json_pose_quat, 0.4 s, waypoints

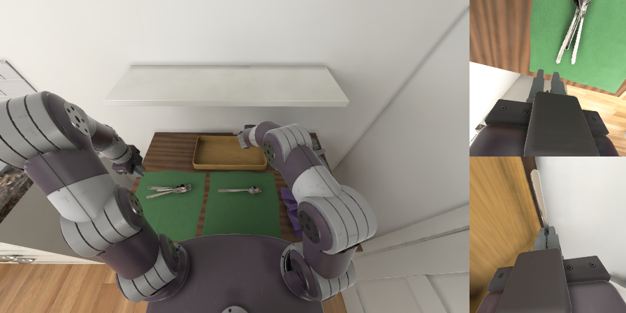R 634 -86 80, 76 -18 -63, 64 1 77, 6. L 390 381 110, 13 0 -99, -99 0 -13, 18. Base. Head 0 52. Camera 18 1 687, 61 0 -79, 0 -100 0
{"right": {"position": [0.634, -0.086, 0.080], "rotation": [0.358, 0.662, 0.613, 0.240], "gripper": 0.006}, "left": {"position": [0.390, 0.381, 0.110], "rotation": [0.045, -0.706, 0.706, -0.047], "gripper": 0.018}, "base": [0.000, 0.000, 0.000], "head": [0.001, 0.908]}

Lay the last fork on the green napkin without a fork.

{"right": {"position": [0.476, -0.047, 0.094], "rotation": [0.187, 0.695, 0.684, 0.119], "gripper": 0.005}}
